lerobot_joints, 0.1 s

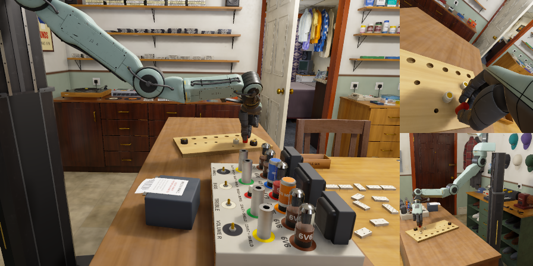R joints -28 45 51 37 -81 -71, 622 444 65, 0 5 -100, -13 99 5, 12, tips 20 40 148, 31 71 150, 8 71 150, -14 51 68. Torso joints 720. Base. Camera 863 -609 388, -38 88 -29, 92 40 1
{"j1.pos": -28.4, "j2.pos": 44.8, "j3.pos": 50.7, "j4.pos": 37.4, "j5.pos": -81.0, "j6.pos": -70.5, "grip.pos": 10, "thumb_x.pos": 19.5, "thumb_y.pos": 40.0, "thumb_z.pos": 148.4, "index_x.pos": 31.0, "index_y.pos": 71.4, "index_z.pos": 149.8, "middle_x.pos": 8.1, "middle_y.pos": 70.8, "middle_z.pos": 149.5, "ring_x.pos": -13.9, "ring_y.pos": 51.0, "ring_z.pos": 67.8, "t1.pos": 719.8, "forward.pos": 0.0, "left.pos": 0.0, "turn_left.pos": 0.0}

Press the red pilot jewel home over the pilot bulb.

{"j1.pos": -26.6, "j2.pos": 40.4, "j3.pos": 62.0, "j4.pos": 35.2, "j5.pos": -83.2, "j6.pos": -61.8, "grip.pos": 0, "thumb_x.pos": 20.6, "thumb_y.pos": 52.9, "thumb_z.pos": 144.6, "index_x.pos": 29.8, "index_y.pos": 65.0, "index_z.pos": 147.9, "middle_x.pos": 7.4, "middle_y.pos": 64.5, "middle_z.pos": 147.6, "ring_x.pos": -13.8, "ring_y.pos": 51.1, "ring_z.pos": 67.5, "t1.pos": 719.9, "forward.pos": 0.0, "left.pos": 0.0, "turn_left.pos": 0.0}
